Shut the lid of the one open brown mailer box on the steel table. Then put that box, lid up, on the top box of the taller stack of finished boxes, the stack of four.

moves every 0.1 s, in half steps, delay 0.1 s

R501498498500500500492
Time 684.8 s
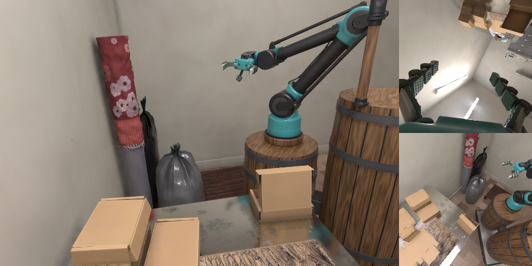C522 R536539525459507409590516460116

R504508476504496507500
R510526445509488519484
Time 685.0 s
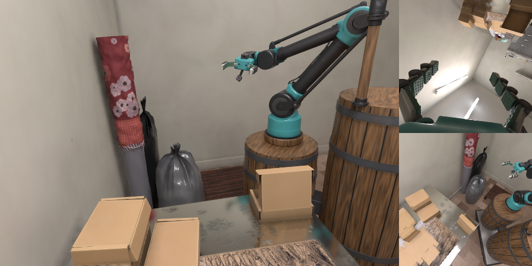C522 R536539524459507409590517461116

R516536425514482526500
R515536419515482529478
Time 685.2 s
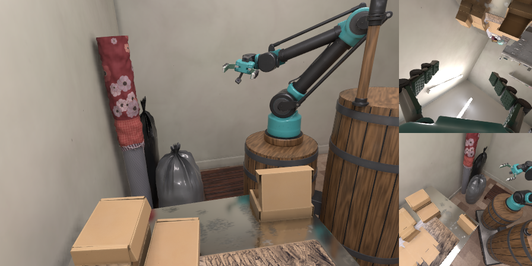C522 R537543517464507407591526467111

R516538417515482529500
R517538420515482529491
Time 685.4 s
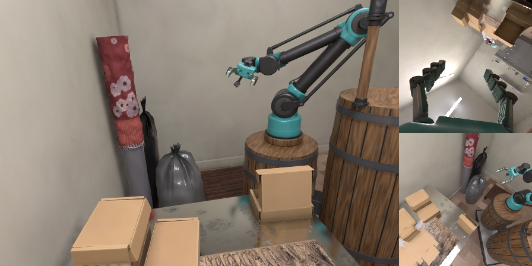C522 R539547507470509405589538475092

R517536420515482529500
R515538419516482527489
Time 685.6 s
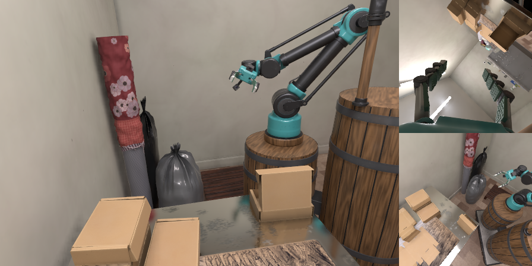C522 R541551499475511404586549484084

R515538421516482527500
R515538421515482529489
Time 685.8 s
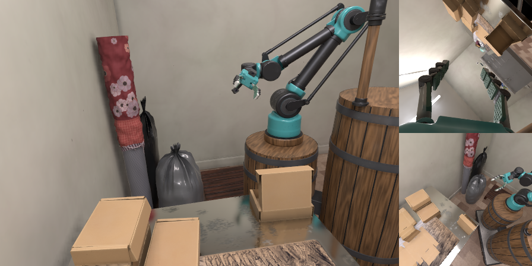C522 R542556490481514403581558493076

R515538419515482529500
R513538419515482529489
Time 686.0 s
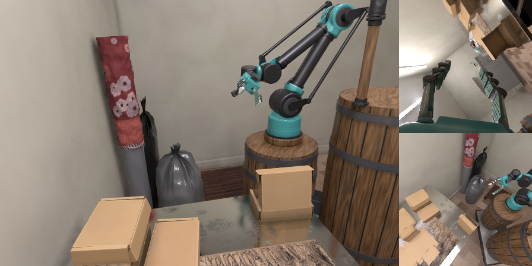C522 R544560481486518403574567501068

R513538419515482529500
R515538419516482527490
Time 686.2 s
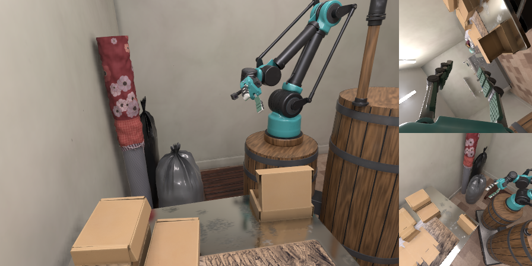C522 R546564472490521403566574510060

R515538419516480527500
R513538419515480529490
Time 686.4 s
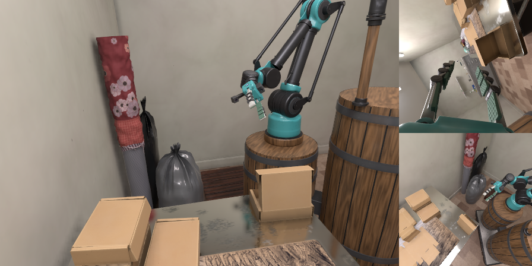C522 R547569463494526404557580518052

R513538419517482529500
R515538419517482529493
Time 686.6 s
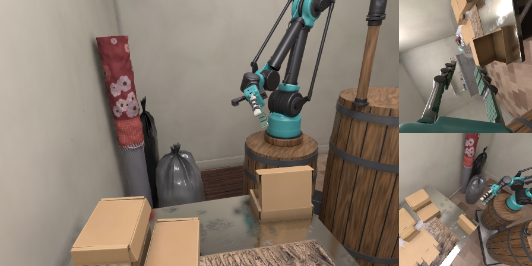C522 R549573454498531405546585526044

R515538421516480527500
R513538421516480527500
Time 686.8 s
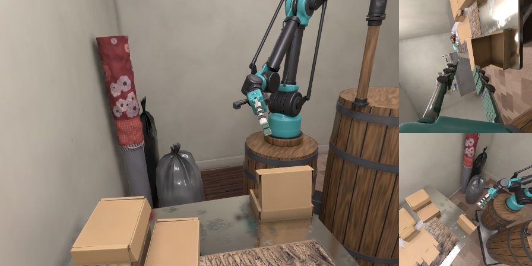C522 R550578445501536407535587534040

R513538419515482529500
R515538419515482529500
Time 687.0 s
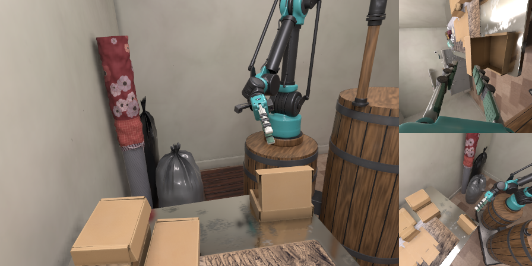C522 R552582436503542409523588541040

R515536421516482527500
R512534424514482526500
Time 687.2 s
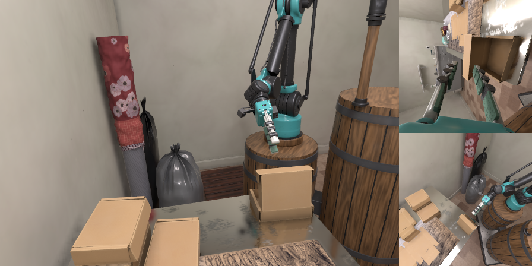C522 R553587427504547412510587547040

R510524447509486519500
R506510479
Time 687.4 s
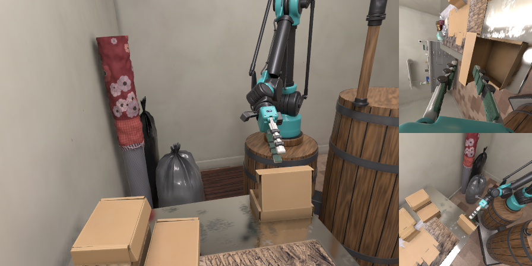C522 R554590419505552414499586552040

hold
hold
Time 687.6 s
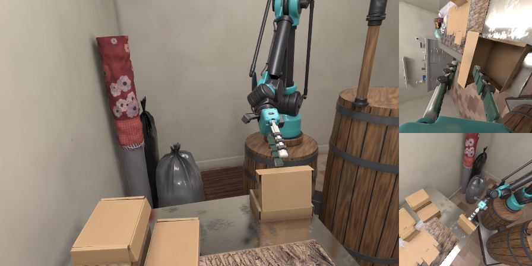C522 R555591418505553415497585552040

hold
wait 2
R502494501
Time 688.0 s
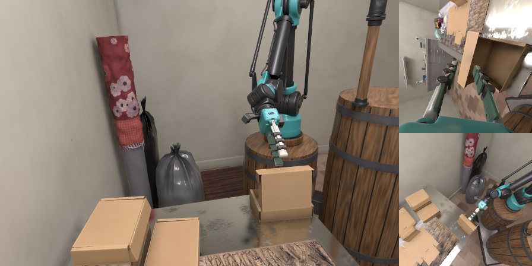C522 R555591418505553415497585552040

hold
hold
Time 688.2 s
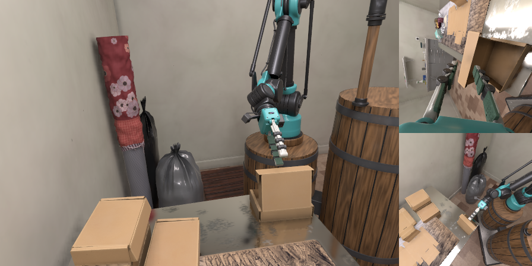C522 R555591418505553415497585552040

R501502496
R500516475
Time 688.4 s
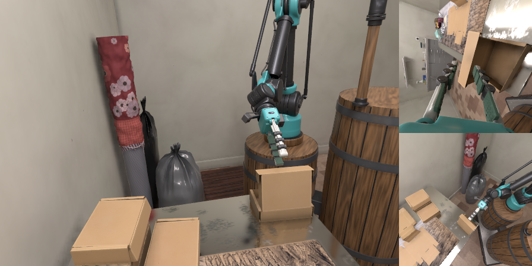C522 R555591418505553415497585552040

R502528455
R502530453502500501500
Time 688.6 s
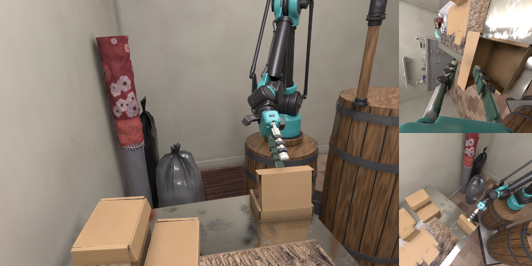C522 R555593414505552415497585552040

R503524464502500501487
R504508478
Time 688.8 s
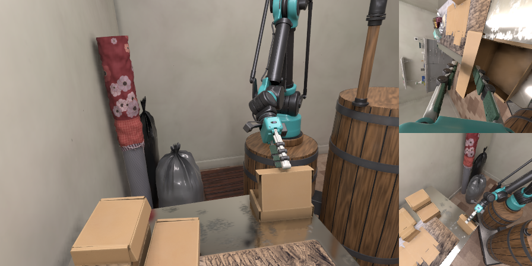C522 R555597409505553415497585553040

R502492492500500500473
R500484508
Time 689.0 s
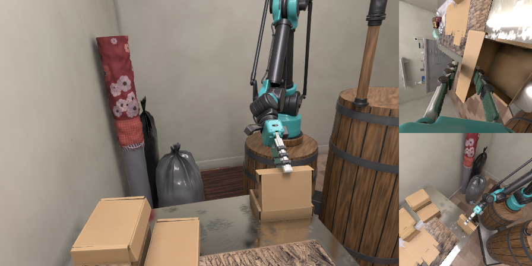C522 R555597407505553415497585553032

R500484516499500502473
R501482513
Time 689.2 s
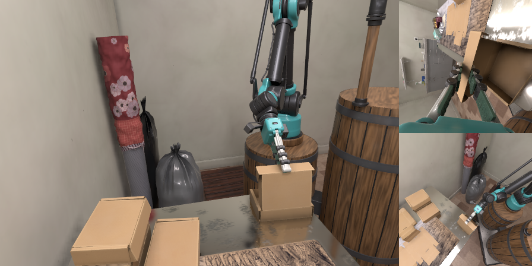C522 R555596408505553415497585553009

R502482507500500500500
R501490519
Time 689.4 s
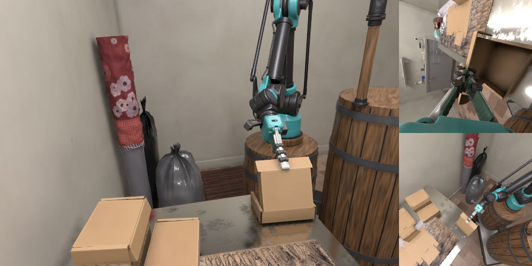C522 R555594409505553415497585553001

R499498537
R498510555
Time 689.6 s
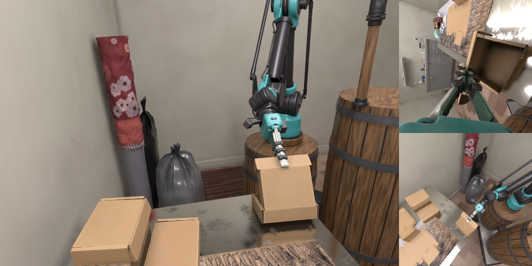C522 R555593412505553415497585553000

R497522565
R499534568
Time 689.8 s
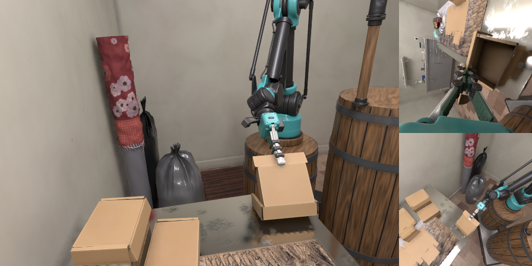C522 R554595419505553415497585553000

R498542564
R497544551
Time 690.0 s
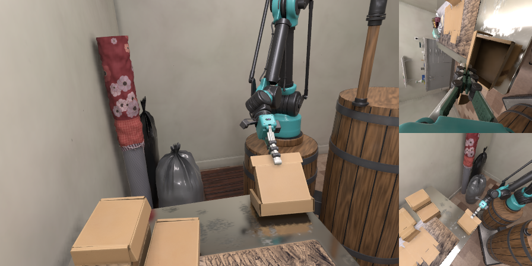C522 R554600426505552415497585552000

R499542537
R499524518
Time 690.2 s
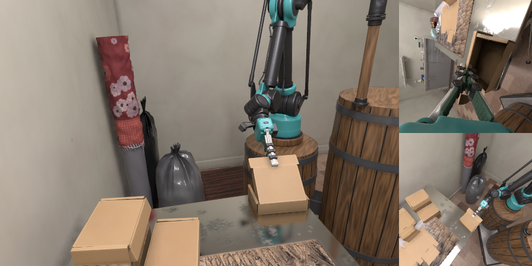C522 R554605431505552415497585552000

R501506504
R502500501
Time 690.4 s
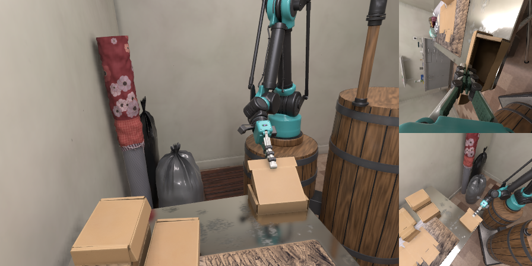C522 R553607433505553415497585552000

hold
hold
R477496500500498500500
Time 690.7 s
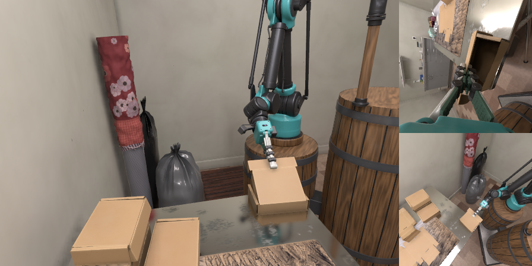C522 R554607433505553415497585553000

R452494502500496500500
R431496503500496500500
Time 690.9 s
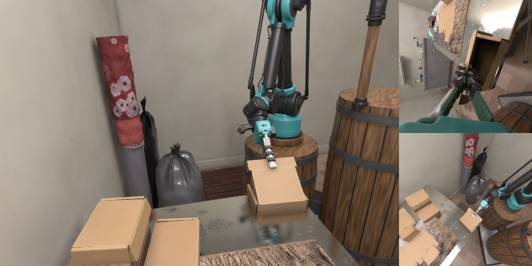C522 R552607433506553415497585553000

R417498503500496500500
R410498503500496500500
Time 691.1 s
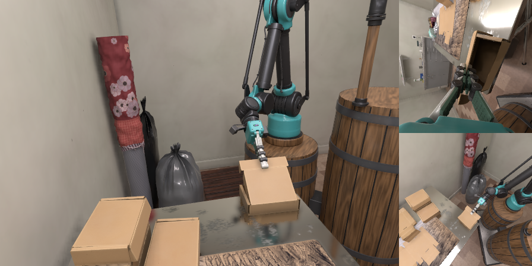C522 R544606433507553415496585553000

R410498503499496502500
R412498504499496502500
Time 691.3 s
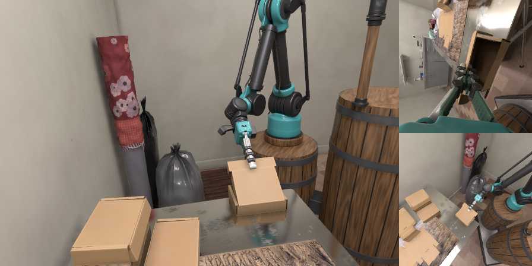C522 R534606433509553416495585553000

R415498502500496500500
R427498501500496500500
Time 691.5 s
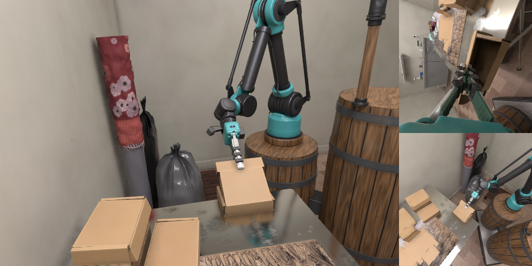C522 R524606434511553416493585552000

R446498502502496501518
R470498503
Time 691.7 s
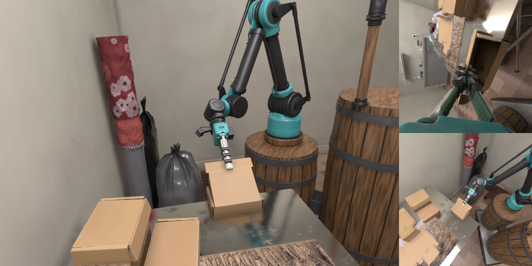C522 R515606434513553416493585552000

hold
hold
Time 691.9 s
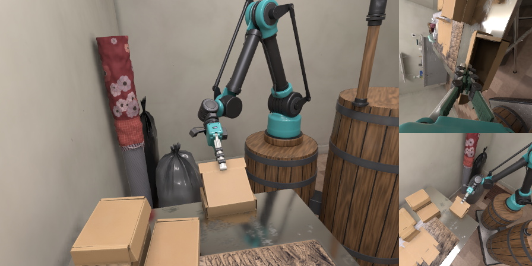C522 R511607434514553417492585553000

hold
hold
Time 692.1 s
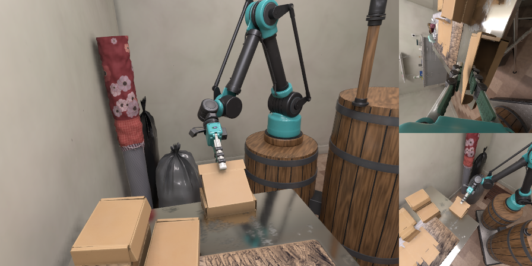C522 R511607434513553416492585553023

R506498502502500501522
R522504504514498504500
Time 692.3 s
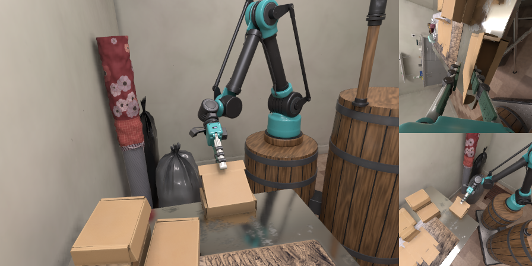C522 R511607434513553416492585553024

R540512506525496507539
R554522506531494508500
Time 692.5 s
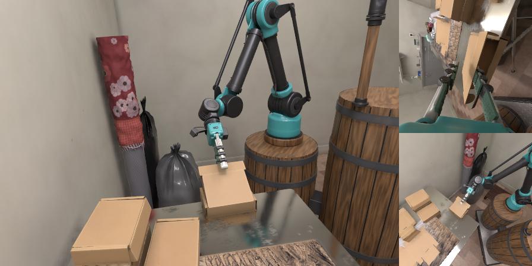C522 R513607434513557419491582556041

R562530502533494509532
R564534502533494509500
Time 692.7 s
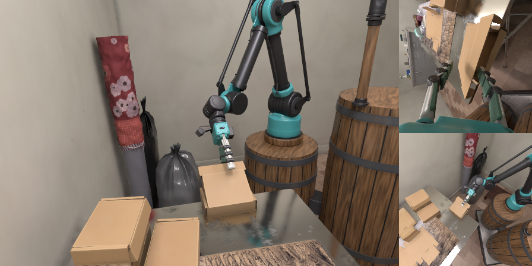C522 R519610435513567427487575565068

R558534507533494509514
R534534513533494509500
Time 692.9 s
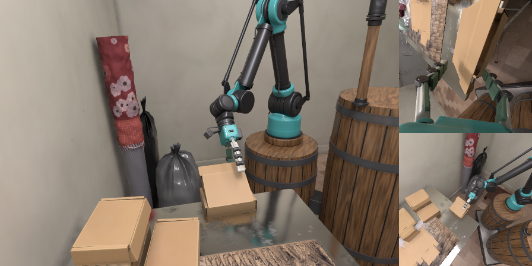C522 R526614435512576436483565574086

R508532519533494509500
R495530519533494507500
